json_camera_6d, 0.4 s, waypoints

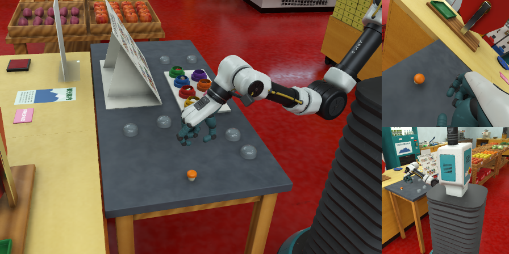R 16 48 1007, -5 83 55, -92 19 -36, 21, tips 17 22 106, 17 71 108, 6 44 74, -10 40 66, -22 39 60. Base. Camera 1463, 5 -84 -55
{"arm": {"position": [0.016, 0.048, 1.007], "rotation": [0.401, 0.518, -0.755, -0.915, 0.185, -0.358], "gripper": 0.021, "thumb": [0.017, 0.022, 0.106], "index": [0.017, 0.071, 0.108], "middle": [0.006, 0.044, 0.074], "ring": [-0.010, 0.040, 0.066], "little": [-0.022, 0.039, 0.060]}, "base": [0.000, 0.000, 0.000]}

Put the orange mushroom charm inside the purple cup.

{"arm": {"position": [0.002, 0.093, 0.939], "rotation": [0.614, 0.454, -0.645, -0.788, 0.304, -0.536], "gripper": 0.021, "thumb": [0.017, 0.022, 0.106], "index": [0.017, 0.071, 0.108], "middle": [0.006, 0.044, 0.074], "ring": [-0.010, 0.040, 0.066], "little": [-0.022, 0.039, 0.060]}, "base": [0.000, 0.000, 0.000]}
